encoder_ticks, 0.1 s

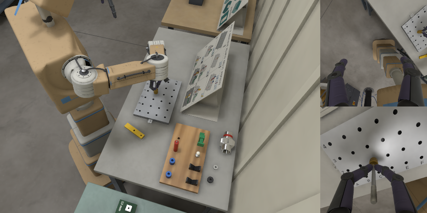R joints 83 14 -108 80 -70 -4 -39, 402 -166 76, 0 -1 -100, -96 -27 0, 2, tips 0 -9 145, 0 9 146. L joints 135 28 -107 108 -83 39 -103, 346 218 397, 0 0 -100, 0 -100 0, 126, tips 0 75 146, 0 -74 147. Torso joints 667. Base. Camera -55 -905 1207, 30 46 -84, 84 -55 0
2988,2210,824,2959,1252,1999,1602,2,0,-9,145,0,9,146,3589,2362,833,3275,1098,2495,871,126,0,75,146,0,-74,147,667,0,0,2048

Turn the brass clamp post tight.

2955,2218,884,2945,1214,1966,1928,0,0,-1,141,0,-6,140,3589,2361,832,3274,1098,2495,870,126,0,75,146,0,-74,147,667,0,0,2048
